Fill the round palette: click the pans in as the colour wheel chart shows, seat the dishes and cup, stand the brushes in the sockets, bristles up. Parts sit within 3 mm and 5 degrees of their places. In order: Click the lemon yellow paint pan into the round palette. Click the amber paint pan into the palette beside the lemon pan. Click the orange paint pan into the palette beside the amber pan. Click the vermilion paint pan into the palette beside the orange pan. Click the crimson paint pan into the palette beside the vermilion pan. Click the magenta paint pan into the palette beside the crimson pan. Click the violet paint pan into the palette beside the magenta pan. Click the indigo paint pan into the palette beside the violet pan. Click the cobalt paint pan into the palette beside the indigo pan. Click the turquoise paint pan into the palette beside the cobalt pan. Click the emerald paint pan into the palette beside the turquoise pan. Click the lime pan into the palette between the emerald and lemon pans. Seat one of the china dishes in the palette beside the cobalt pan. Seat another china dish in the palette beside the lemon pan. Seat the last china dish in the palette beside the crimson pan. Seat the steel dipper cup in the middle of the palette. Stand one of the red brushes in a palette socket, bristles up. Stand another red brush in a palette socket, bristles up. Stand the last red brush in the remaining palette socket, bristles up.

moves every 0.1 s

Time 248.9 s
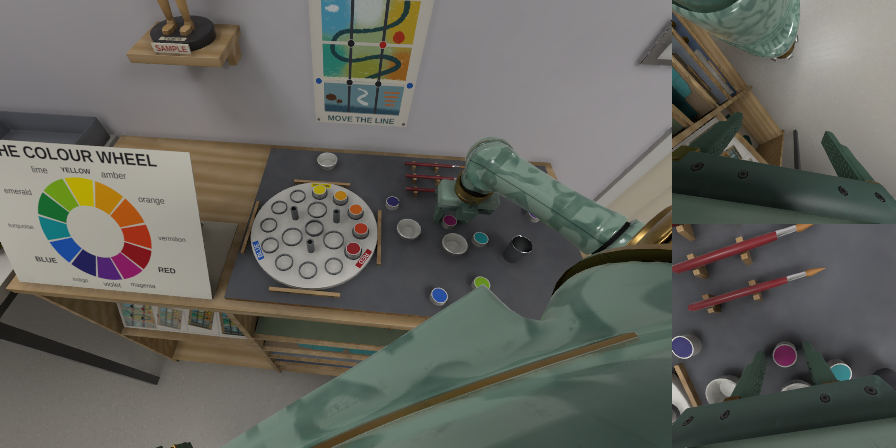C556 R567648353502599517599500488050e607588284 L419685233497600509423504436110e446608165 E470555

hold
hold
R500499500500500500460
R500499500500500500460
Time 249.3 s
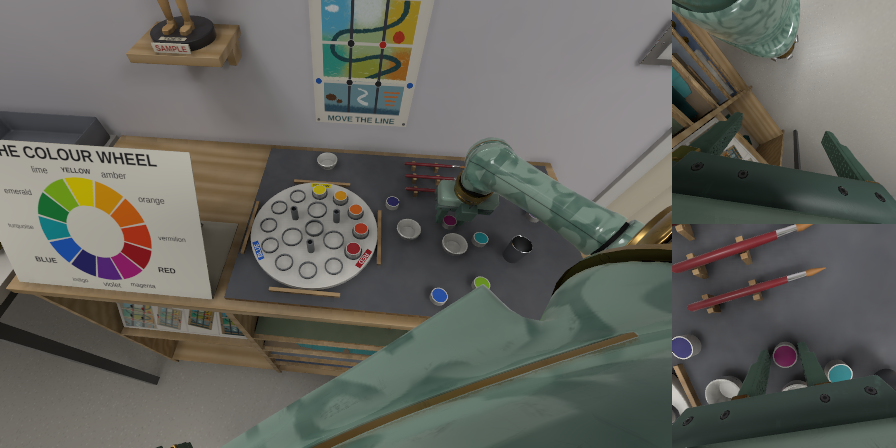C556 R567648353502599517599500488031e607588284 L419685233497600509423503436110e446608165 E470555

R500500500500500500461
hold
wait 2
R497488498e502498502
R491477496e504494505
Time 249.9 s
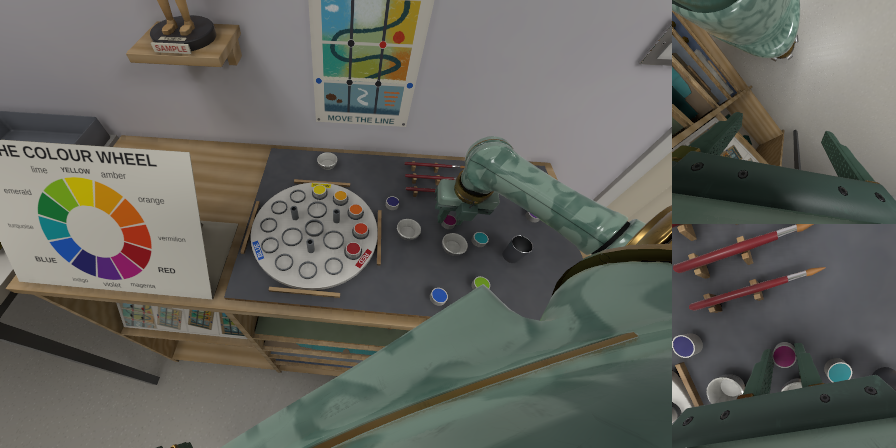C556 R566645353502598517599501488030e608588284 L419685233497600509423503436110e446608165 E470555

R476476490500499500500e500495510
R460480483499497500500e493500514
R453485480499497500500e486506516
R451489479500498500500e480511516
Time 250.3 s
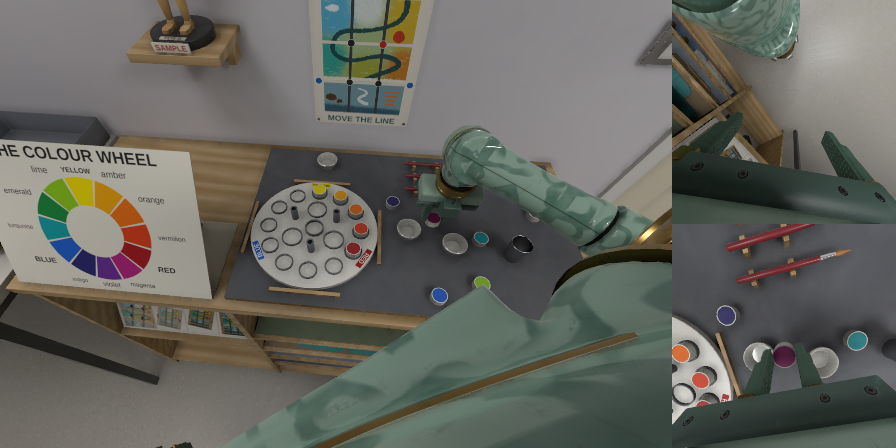C556 R551637346502599517600500490030e605588290 L419685233497600509423503436110e447608165 E470555

R450492479500497500500e474515515
R449494479e469518515
R449496479500498501500e465519514
R450497478500497501500e463518512
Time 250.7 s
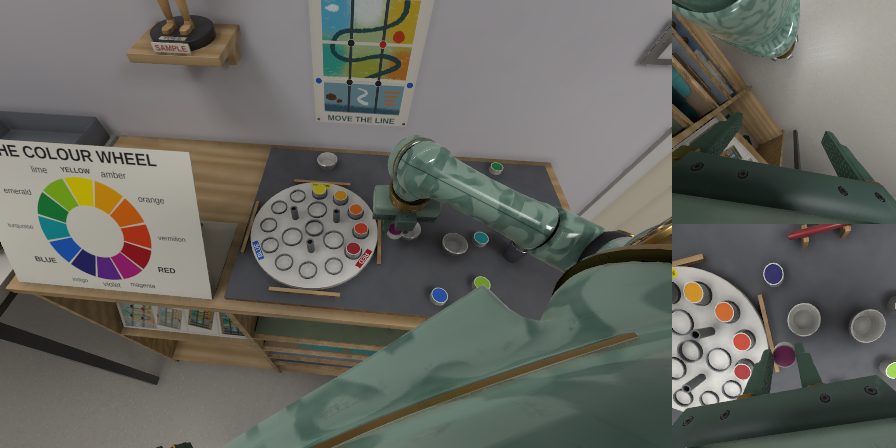C556 R529634337501598517600500494030e592595296 L419685233497600509423503436110e447608165 E470555

R449498478500497501500e459517510
R450499479499497500500e457515508
R451501479499497500500e456514506
R456503481500498501500e461512501
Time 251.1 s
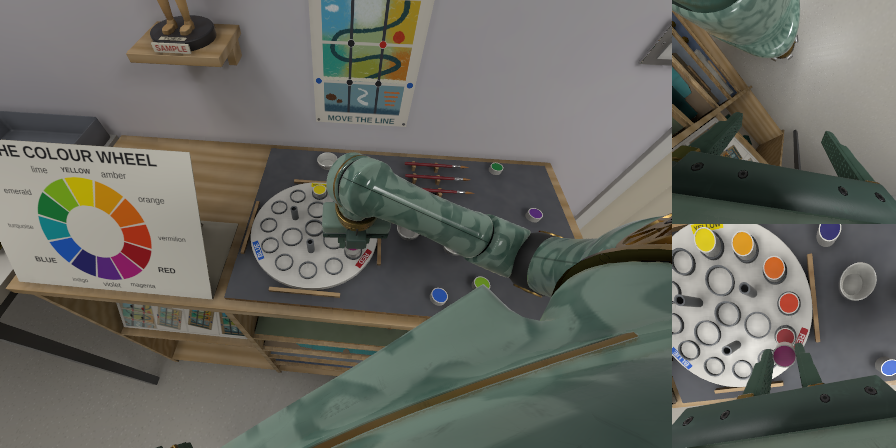C556 R507634328501599517600499498030e573602300 L419685233497600509423503436110e447608165 E470555

R472510488
R491515496
R500513498
R501507499
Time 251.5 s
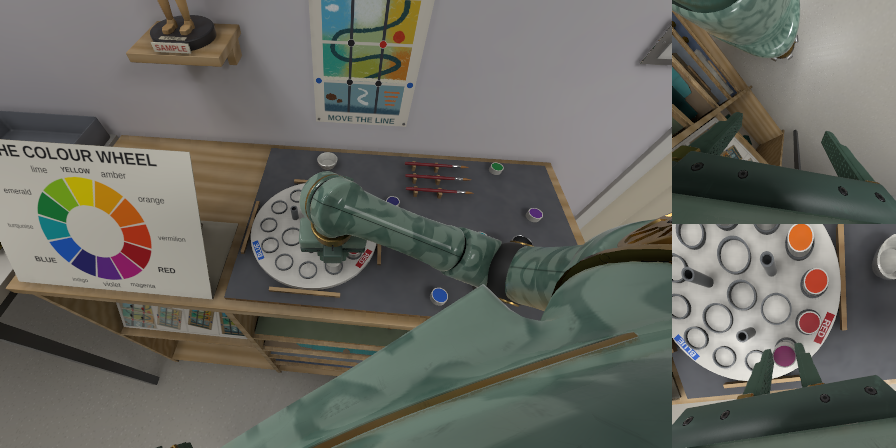C556 R499639324500599517600500499030e567605298 L419685233497600509423503436110e446608165 E470555

R500503500
hold
hold
R501500500
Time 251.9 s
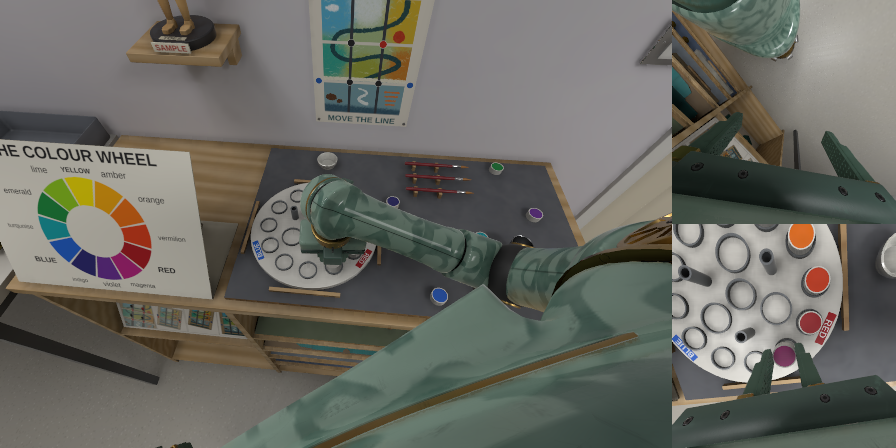C556 R499640324500599517600501499030e567605297 L419685233497600509423503436110e447608165 E470555

hold
hold
R501504499
R502508498
R502508499
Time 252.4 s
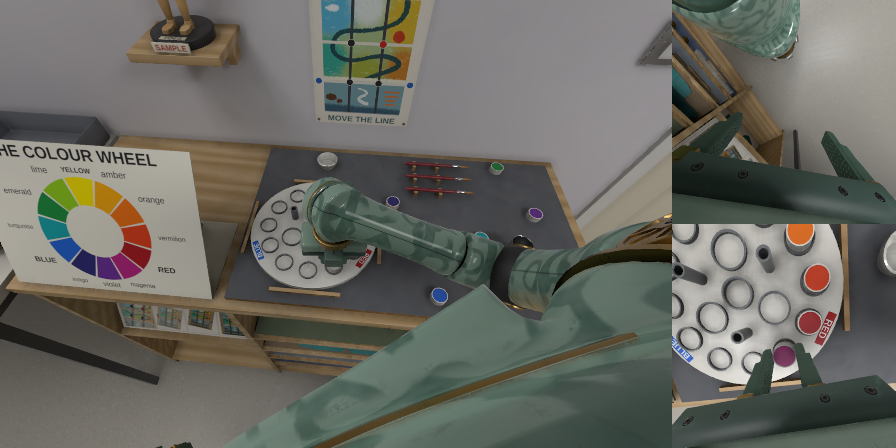C556 R500642324500599517600500499030e568606297 L419685233497600509423503436110e447608165 E470555

R500507499
R500508499
R501508500
R501510500
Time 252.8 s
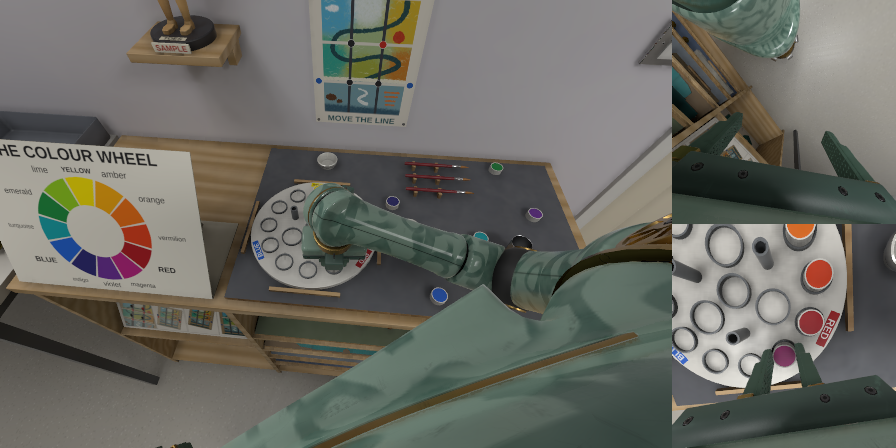C556 R500645324499598518600501499030e568606297 L419685233497600509423504436110e447608165 E470555

R501512500
R501511500
R501508500
R501502500
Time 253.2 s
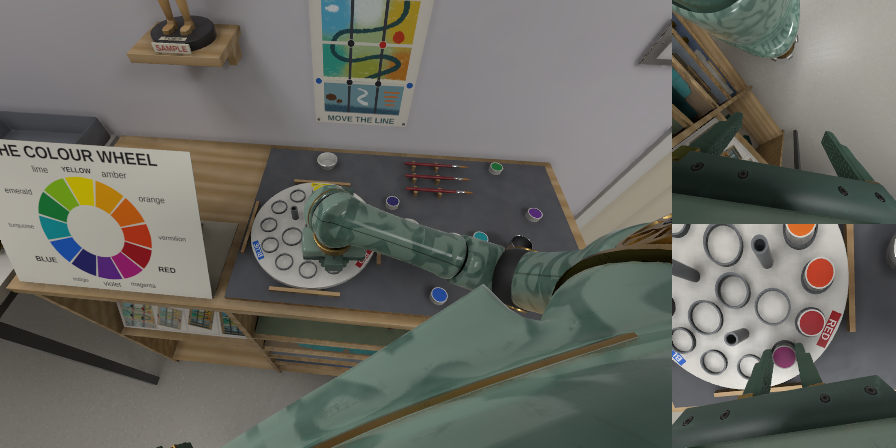C556 R500645324499598518600501499030e568606296 L419685233497600509423504436110e447608165 E470555

R501496500
R501495500e498501499
hold
hold
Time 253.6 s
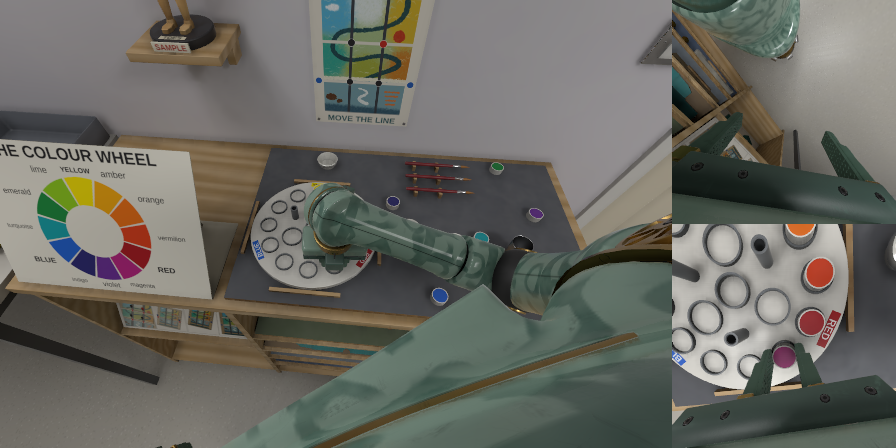C556 R500645324500599517600501499030e568606295 L419685233497600509423503436110e447608165 E470555

hold
R500497500501500500512
hold
hold
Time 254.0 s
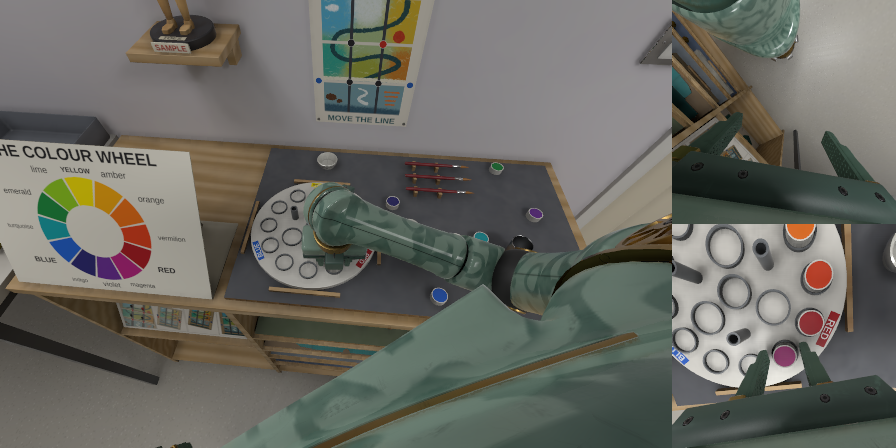C556 R500644324499598517600501499042e568606296 L419685233497600509423504436110e447608165 E470555

hold
hold
hold
R504489500
R510480502500500499500
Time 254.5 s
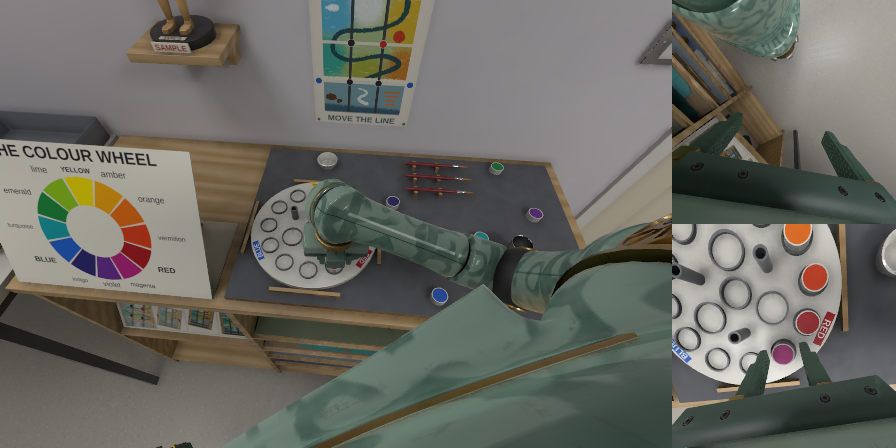C556 R501641324500598518600501499042e568606296 L419685233497600509423504436110e447608165 E470555

R525481507
R540486512e536486503
R548490514e543483498
R549493514499500500508e545481495
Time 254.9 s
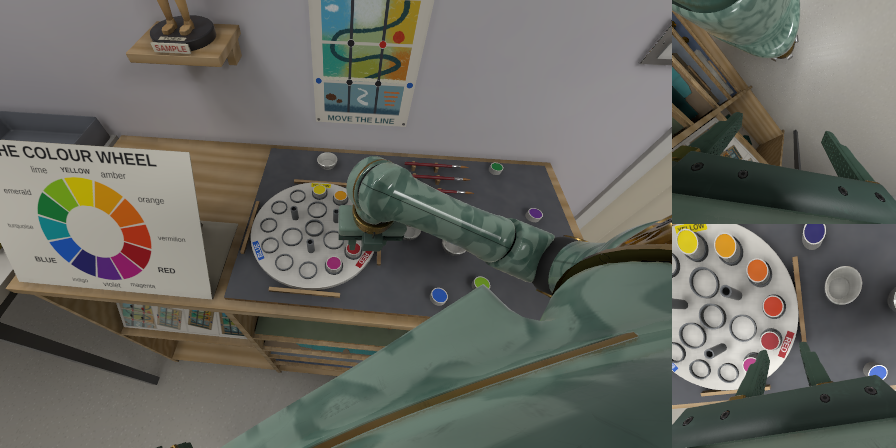C556 R518635329500598517600500499042e582600297 L419685233497600509423504436110e446608165 E470555

R549495514e545478493
R549496514500501499500e543476490
R550496514e540474488
R550497514e537473486
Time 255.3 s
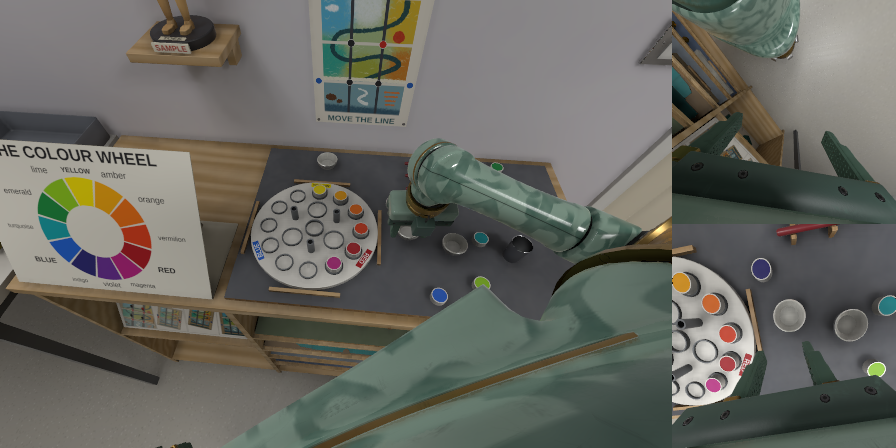C556 R540633336500599517600500498050e601590293 L419685233497600509423504436110e446608165 E470555

R550498514500501500500e534474483
R549498514e528477481
R549498513e521483479
R550499514500501499500e516489477
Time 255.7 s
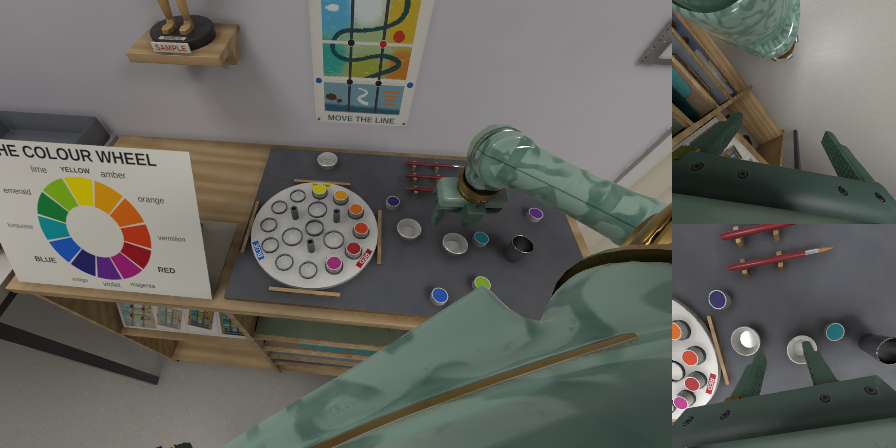C556 R562632342500599517600501498050e614579284 L419685233497600509423504436110e447608165 E470555

R550499514e511494478
R550500514e507498480
R550500513e504500483
R549501513500501499500e502501487
